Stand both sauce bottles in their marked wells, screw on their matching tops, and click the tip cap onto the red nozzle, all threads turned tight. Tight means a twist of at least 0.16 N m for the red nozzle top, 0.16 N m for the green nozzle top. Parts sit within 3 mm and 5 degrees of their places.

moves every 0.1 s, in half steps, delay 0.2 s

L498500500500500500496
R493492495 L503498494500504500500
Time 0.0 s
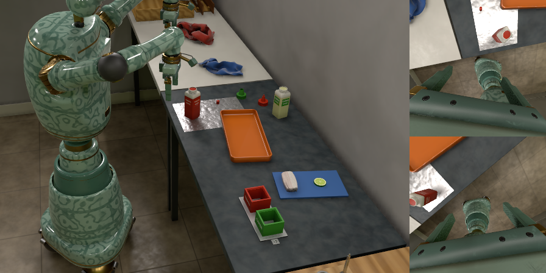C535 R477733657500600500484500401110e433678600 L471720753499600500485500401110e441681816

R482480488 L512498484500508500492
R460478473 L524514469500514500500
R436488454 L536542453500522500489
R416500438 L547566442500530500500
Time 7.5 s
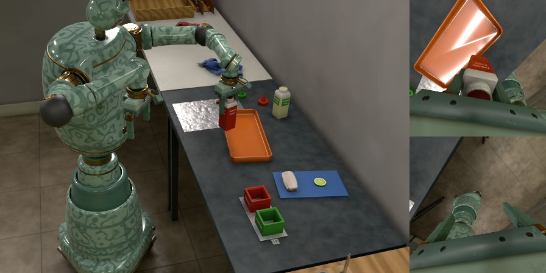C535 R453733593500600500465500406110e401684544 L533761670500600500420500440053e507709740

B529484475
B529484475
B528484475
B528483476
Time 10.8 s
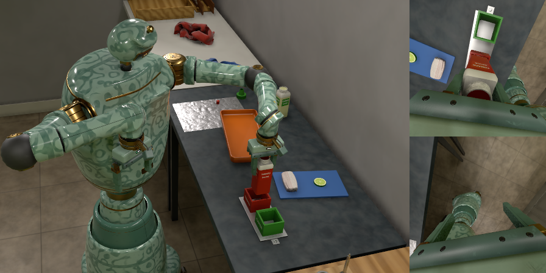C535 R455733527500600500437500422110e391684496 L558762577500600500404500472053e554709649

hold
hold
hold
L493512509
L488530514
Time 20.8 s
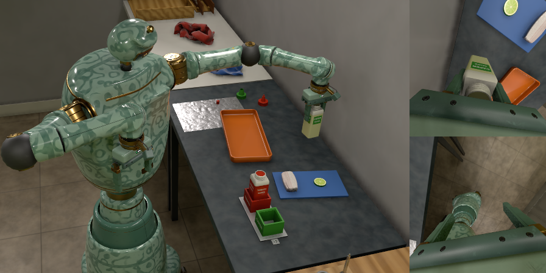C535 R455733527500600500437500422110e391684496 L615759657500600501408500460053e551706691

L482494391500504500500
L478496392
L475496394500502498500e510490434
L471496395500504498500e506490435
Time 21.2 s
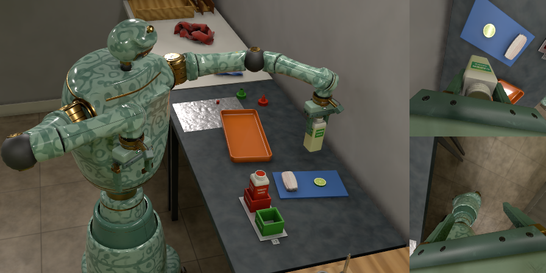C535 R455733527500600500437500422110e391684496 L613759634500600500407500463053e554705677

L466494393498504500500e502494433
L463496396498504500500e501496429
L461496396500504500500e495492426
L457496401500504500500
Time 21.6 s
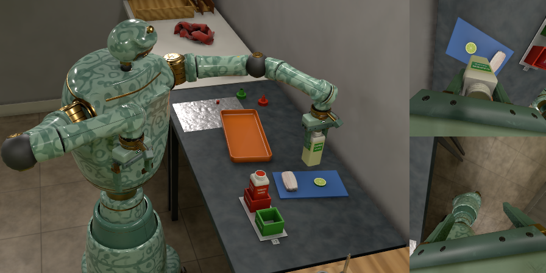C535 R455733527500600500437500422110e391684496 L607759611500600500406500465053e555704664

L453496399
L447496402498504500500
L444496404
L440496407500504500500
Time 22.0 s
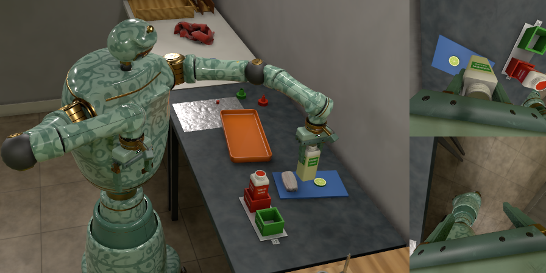C535 R455733527500600500437500422110e391684496 L597759587500600500405500468053e553703644

L438498409
L432498412500504500500
L429498416
L423498421498504500500e469494443
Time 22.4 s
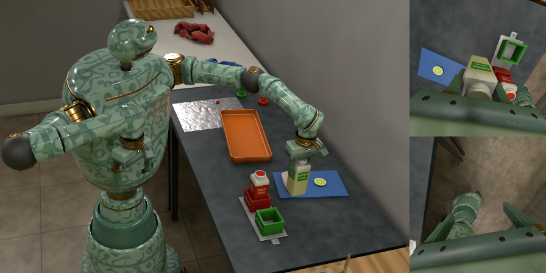C535 R455733527500600500437500422110e391684496 L586759570500600500405500469053e549703633

L420502425e468492452
L427506445500504498500
L437512464
L464514482
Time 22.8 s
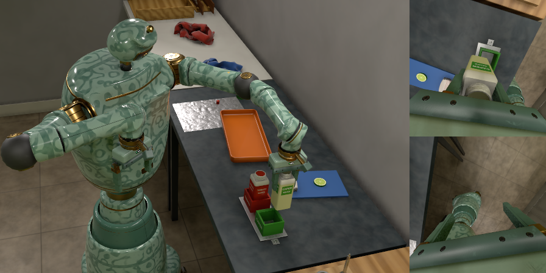C535 R455733527500600500437500422110e391684496 L570760553500600500404500472053e543702621

L487514496
L498508502
hold
hold
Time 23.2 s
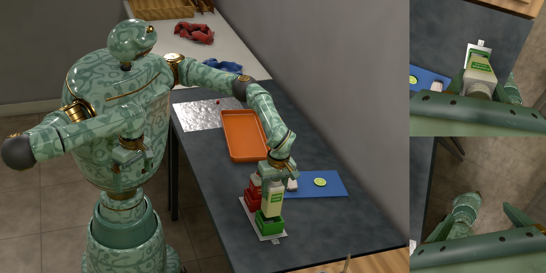C535 R455733527500600500437500422110e391684496 L564763550500600500404500473053e541704618

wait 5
L500496502
hold
hold
L498496502
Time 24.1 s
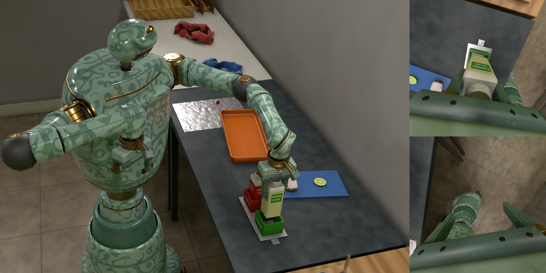C535 R455733527500600500437500422110e391684496 L564763550500600500404500473053e541704618

L498500502
L500516502
L500536500500498502500
L500552500
L500556500500498500500
L500552502
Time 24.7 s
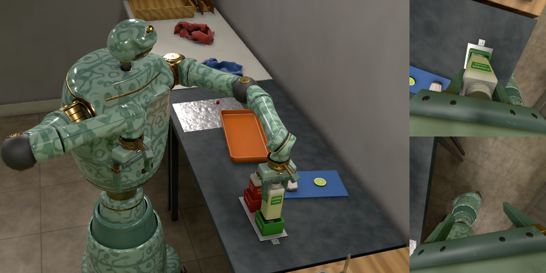C535 R455733527500600500437500422110e391684496 L564767550500600500404500472053e541706618

L498542502500498500500
L498528500
L498516500
L498504500
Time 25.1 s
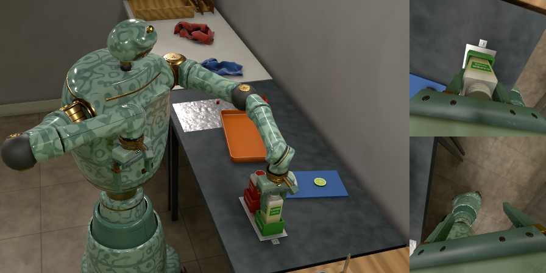C535 R455733527500600500437500422110e391684496 L565778550500600500404500471053e541713617

hold
hold
hold
L500502502500500500521
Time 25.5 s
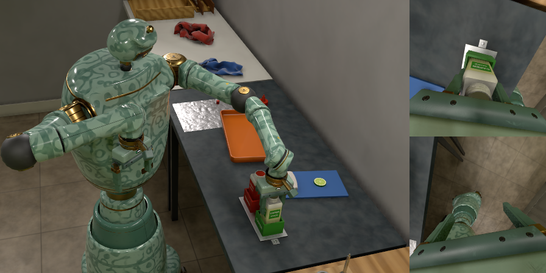C535 R455733527500600500437500422110e391684496 L564781550500600501404500471053e540714617

hold
hold
L498498500
hold
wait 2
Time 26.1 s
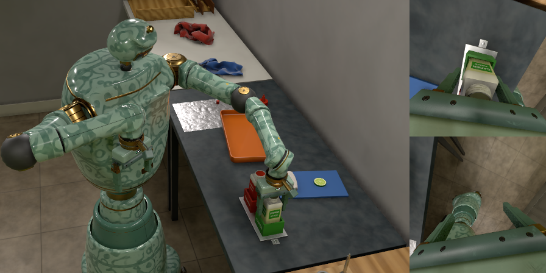C535 R455733527500600500437500422110e391684496 L564781550500600501404500471074e540714617

L500476500
L500448502
L500414502
L499398508500496500500e505438511
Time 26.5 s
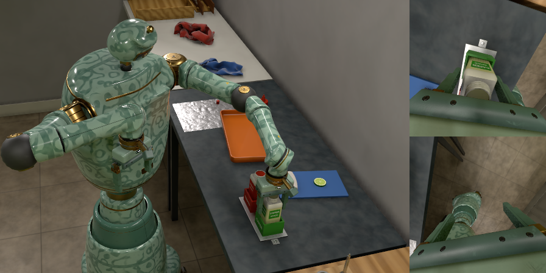C535 R455733527500600500437500422110e391684496 L564778550500600501404500471074e541713617

L498406531500482500500e519432538
L498426561500466500500
L498448597500452502500
L497464621500446502500
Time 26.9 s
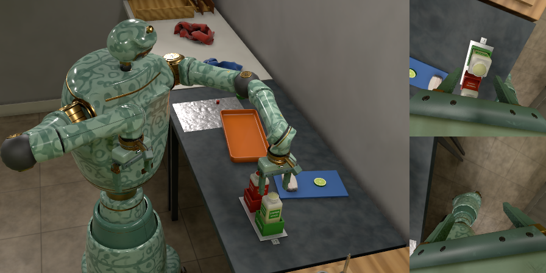C535 R455733527500600500437500422110e391684496 L564758556500600500409500459074e545699626

L497478633500442502500
L495486636500442502497
L495494636502442502500
L495498638502442502500
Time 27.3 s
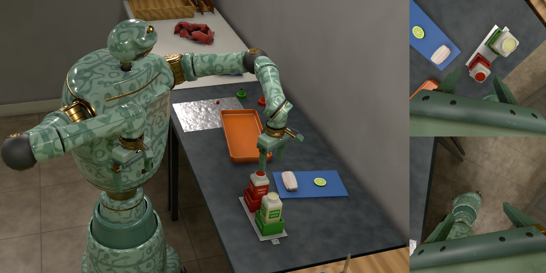C535 R455733527500600500437500422110e391684496 L563752579500600499428500430074e551691646

L495502638502442502500
L495504640500442502500
L495508638500442502500
L495510638502442502500
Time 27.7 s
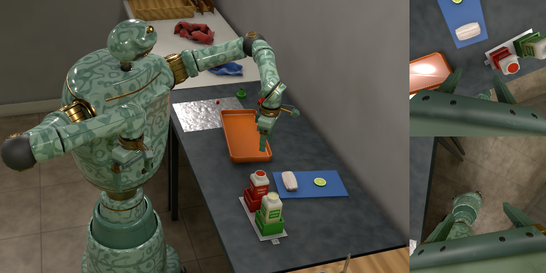C535 R455733527500600500437500422110e391684496 L562752607500600499462499407071e552688674

L495512636502442502500
L495514636502442502500
L495516638502442502500
L495518636502442502500
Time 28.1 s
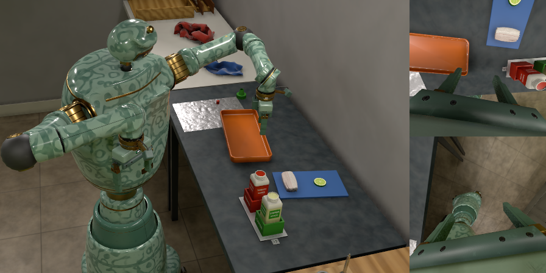C535 R455733527500600500437500422110e391684496 L561754635500600499503499400071e544694702

L495520636502442502500
L495520636502440502497
L495522634502442502500e405568560
L493524634502442502500e402538553
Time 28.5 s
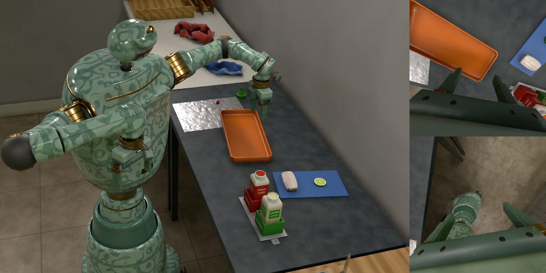C535 R455733527500600500437500422110e391684496 L560757662499600498543499410069e528714723

L493526638504442501500e403514547
L495526638502440500500e408512536
L497526635502442500500e415516527
L495526636502442500500e429522515
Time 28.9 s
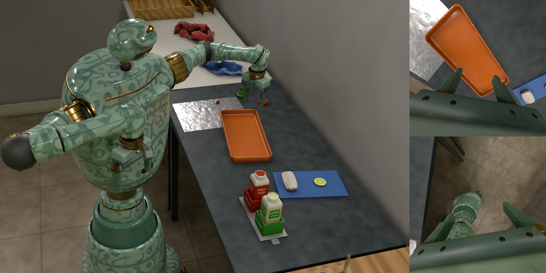C535 R455733527500600500437500422110e391684496 L558763693499600498579500439068e503725736

L495528636502442502500e437524510
L495530636502440502500e450524504
L495532636504442499500e460522501
L495534636504442499500e475524497
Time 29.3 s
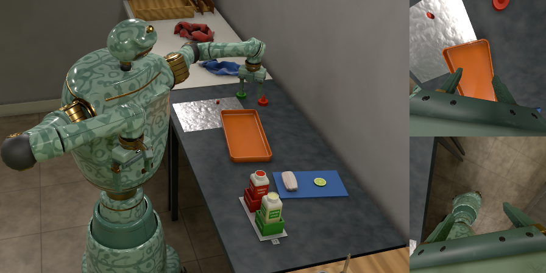C535 R455733527500600500437500422110e391684496 L557768720499600498597500476068e490730738

L493534634502442500500e489522495
L492538632502442500500e499520494
L494542632502442500500e513518492
L493544624502444500500e525518491
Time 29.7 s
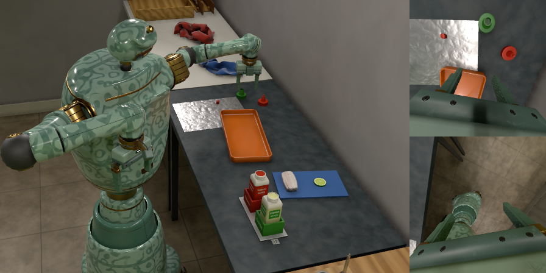C535 R455733527500600500437500422110e391684496 L556775744499600498599501512068e487734738

L495544603504452499500e527518489
L496542577504462499500
L497532543504478499500
L498524518
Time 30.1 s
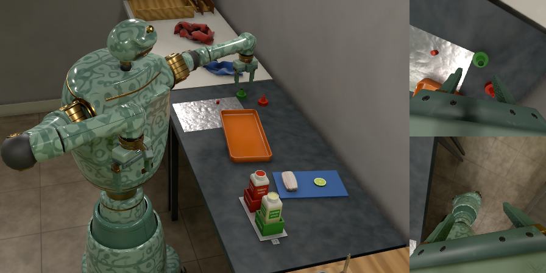C535 R455733527500600500437500422110e391684496 L555784767500600498588501547068e491737736

hold
L498504502
hold
hold
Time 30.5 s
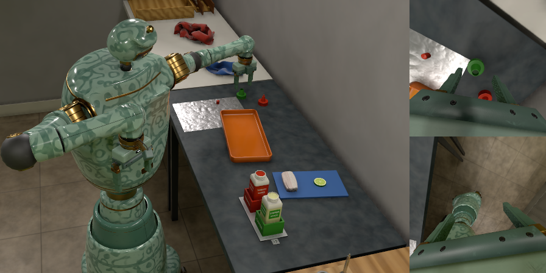C535 R455733527500600500437500422110e391684496 L555788771500600499585500552068e493739735

hold
L496520497
L491542495
L492552497
L496548501e502526488
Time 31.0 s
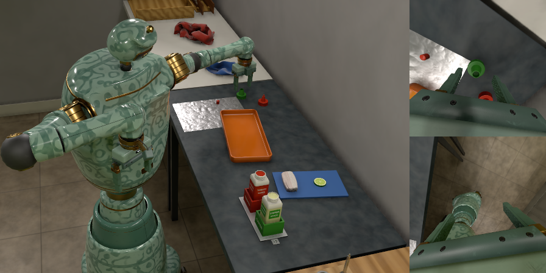C535 R455733527500600500437500422110e391684496 L554791770500600500585500553068e493739735

L498536500
L500524500502500500500
hold
L500502500
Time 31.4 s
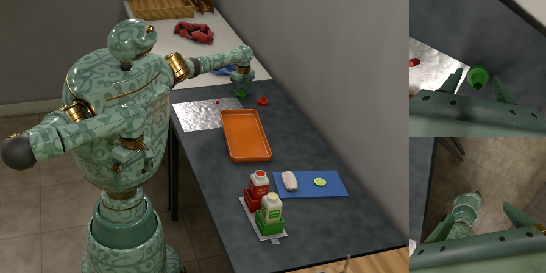C535 R455733527500600500437500422110e391684496 L554800770500600500585500552068e492744732

hold
L500500500500500500473
hold
hold
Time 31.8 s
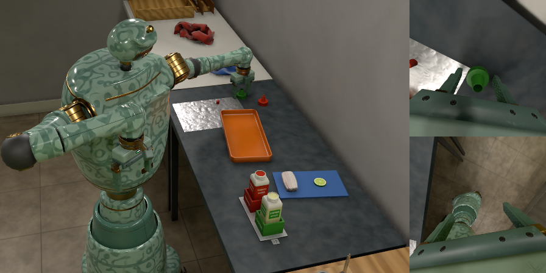C535 R455733527500600500437500422110e391684496 L554801770500600500585500552067e492745732

hold
hold
L500498500500500500495
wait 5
L499478496500502500500
L498454488500506500500
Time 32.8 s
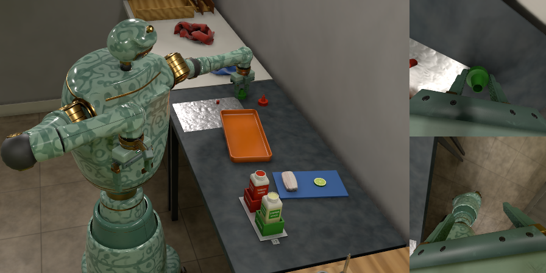C535 R455733527500600500437500422110e391684496 L554801770500600500585500552046e492745732

L501434458500518500500
L502426423498528500500
L505430397498532502500e473478513
L506440384498534502500e481474512
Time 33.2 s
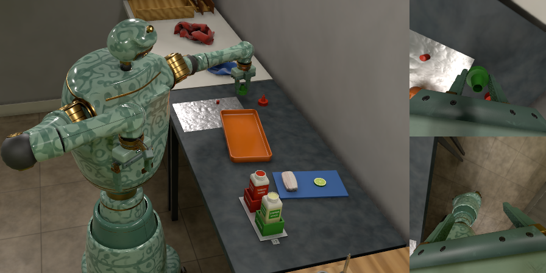C535 R455733527500600500437500422110e391684496 L554791764500600501589499545046e489742734

L505448378498534502500e489472511
L504452374498534500500e496458515
L504458372498536500500e510448515
L506462370496536502500e524452511
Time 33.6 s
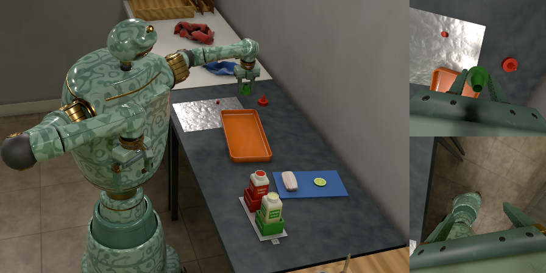C535 R455733527500600500437500422110e391684496 L555778740500600501597500522046e485737737

L508464370496534502500e539460505
L506466370498534500500e551450502
L506468368498536500500e562450496
L505470366498536500500e575462487
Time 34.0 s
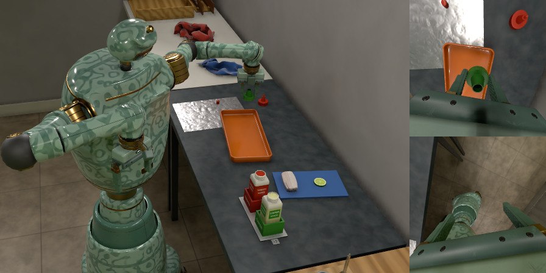C535 R455733527500600500437500422110e391684496 L557770714500600501600500497046e489727739

L506470368498534500500e586472477
L506472368498534500500e592472466
L505474366498536500500e599472455
L505474366498536500500e604468445
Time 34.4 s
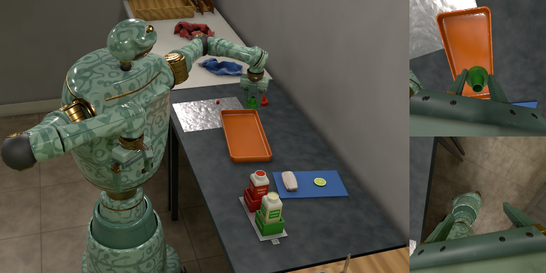C535 R455733527500600500437500422110e391684496 L558764687500600501596500473046e504719737

L505476366498534500500
L507476366498534500500
L505478366498534500500
L505480366498536500500
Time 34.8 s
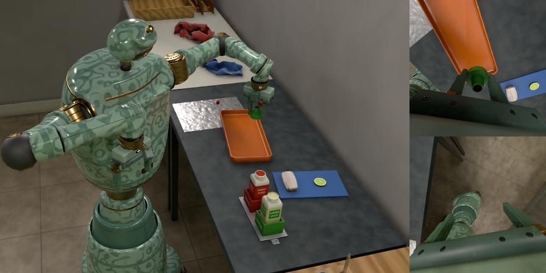C535 R455733527500600500437500422110e391684496 L559759660500600501586501450046e525712726

L505480366498534498500e577460393
L505482364498534498500
L505482364498534498500
L505486366498536500500
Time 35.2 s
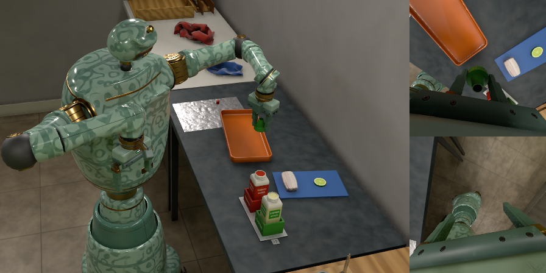C535 R455733527500600500437500422110e391684496 L561755629500600501569501428046e547703699

L507486366498536500500
L505488366498534498500
L505490366498534498500
L505490366498534498500
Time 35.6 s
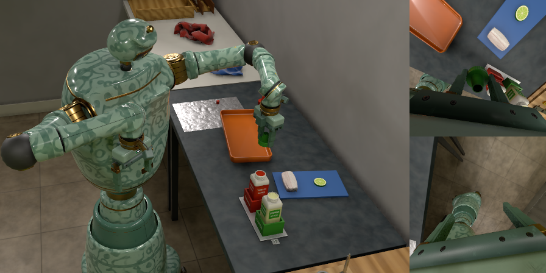C535 R455733527500600500437500422110e391684496 L562753605499600501551502414046e553699679

L505494366498536498500
L505496364496536499500e479518368
L505500366498534498500e466530361
L506506372498532498500e451524365
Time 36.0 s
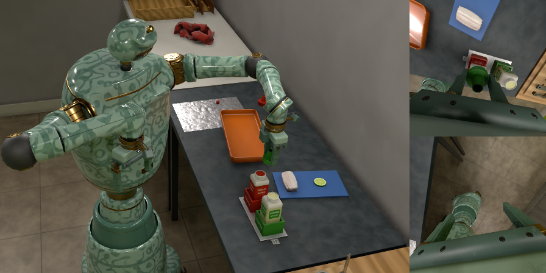C535 R455733527500600500437500422110e391684496 L564752578499600501528501404046e554699652

L505514393498528498500e445520384
L502518421498522498500
L503520459498512498500
L502516486
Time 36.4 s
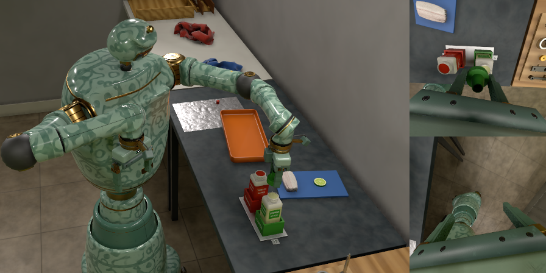C535 R455733527500600500437500422110e391684496 L565754554499600501507501400046e545704624

L502510500
L502504502500500498500
hold
hold
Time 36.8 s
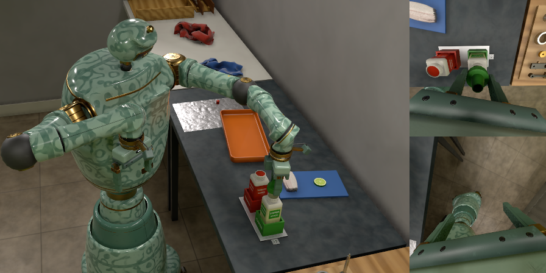C535 R455733527500600500437500422110e391684496 L565757550499600500504500400046e541706618

hold
L498506500
L496516501
L498524500
L500524500
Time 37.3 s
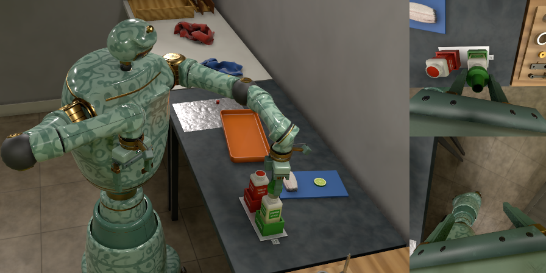C535 R455733527500600500437500422110e391684496 L565758550500600500503500400046e541707618

L498520500
L498514500
L500512502
L500510500
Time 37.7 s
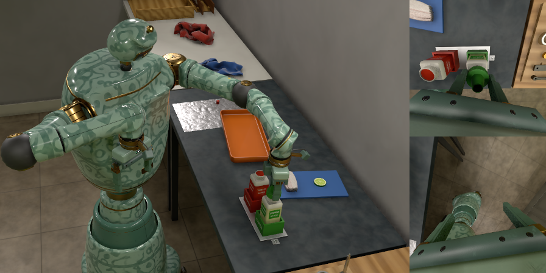C535 R455733527500600500437500422110e391684496 L565763550500600500503500400046e541710618

L500506500
hold
hold
L498502500500524500500
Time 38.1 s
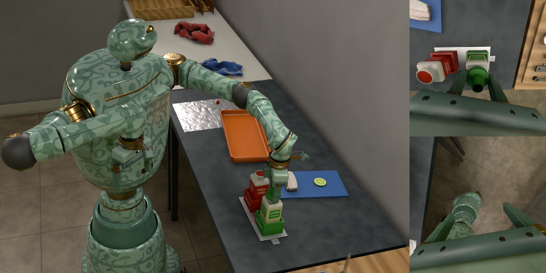C535 R455733527500600500437500422110e391684496 L565764550500600500503500400046e541710618

L498502500500552500500
L498502500500580500500
L498502502500600500500
L500502502500610500500
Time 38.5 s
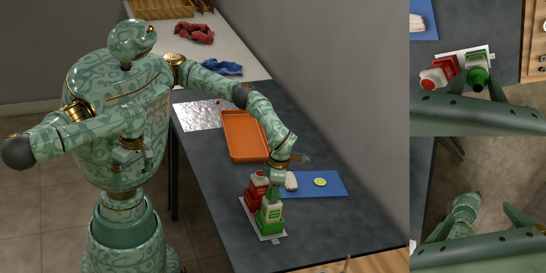C535 R455733527500600500437500422110e391684496 L565764550500600500471500404046e541712618

L500502502502610500500
L500502502502610498500
L500502502500610498500
L501502504500612498500
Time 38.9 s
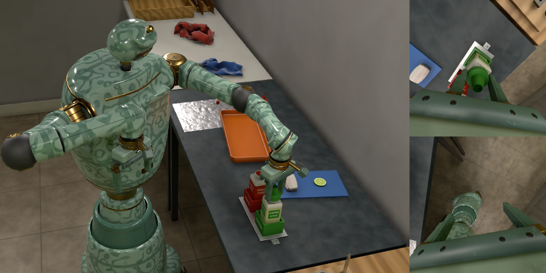C535 R455733527500600500437500422110e391684496 L565764550499600500412499453046e541715618

L501502504500612498500
L502502502500612498500
L502504502502610498500
L502504502499610496500
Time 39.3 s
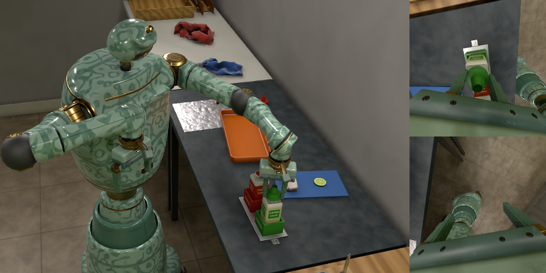C535 R455733527500600500437500422110e391684496 L564764550499600499402499521046e541717618

L502504502499612496500
L504504501500610498500e498506502
L504504501500610498500
L504504501498612498500
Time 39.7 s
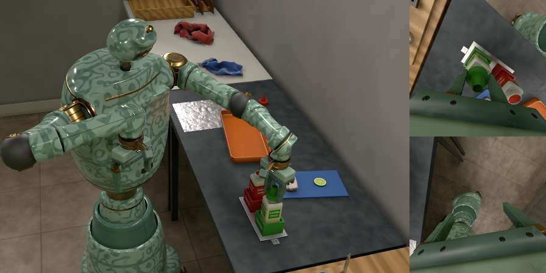C535 R455733527500600500437500422110e391684496 L564765550499600500447499585046e540719617

L502504502498612498500
L502504502498612498500
L500504500498610498500
L500504500500610498500
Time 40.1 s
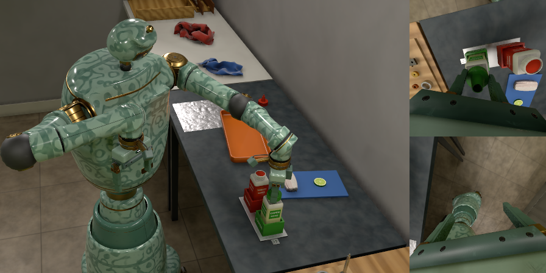C535 R455733527500600500437500422110e391684496 L565765550500600500524500597046e539721616

L500504500500610500500
L502504500500612500500
L500504500500608500500
L500504500500592500500
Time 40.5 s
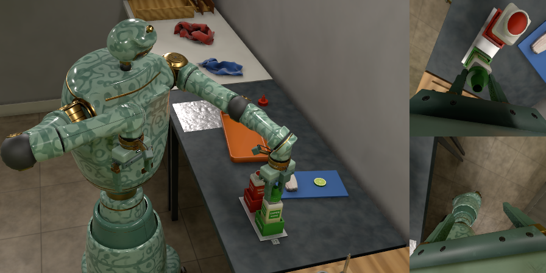C535 R455733527500600500437500422110e391684496 L565765550500600500586500551046e538723616

L500504500500570500500
L500504500500538500500
L500504500500514500500
hold
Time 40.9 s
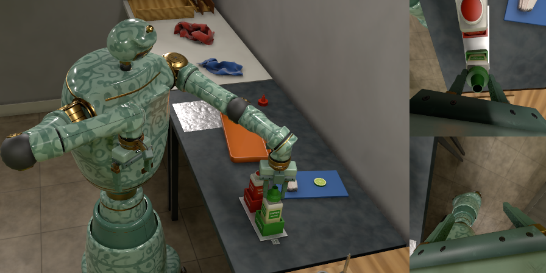C535 R455733527500600500437500422110e391684496 L565765550500600500600500494046e538724615

hold
L500500500
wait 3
L500502500500500500510
L500502500500500500509
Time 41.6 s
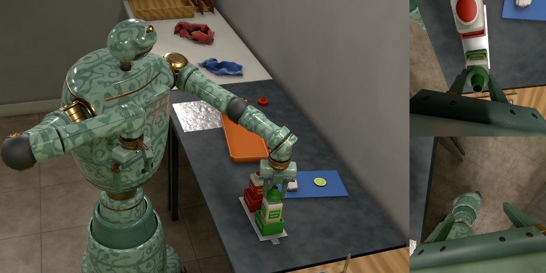C535 R455733527500600500437500422110e391684496 L565765550500600500600500491046e538724615

hold
L498500500500496500500
L498498500500476500500
L498498500500450500500
